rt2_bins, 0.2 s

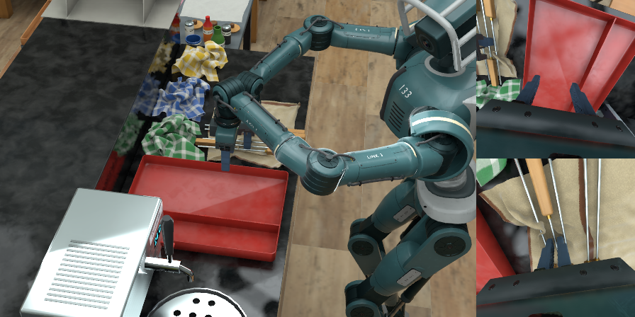R 526 11 20, 0 0 -100, 4 -100 0, 8. L 551 217 143, 1 0 -100, 0 100 0, 60. Base. Camera 341 1548 1359, 10 -73 -67, -99 -15 1

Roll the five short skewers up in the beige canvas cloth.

0 128 128 135 128 128 128 234 128 128 128 128 128 128 116 128 128 128
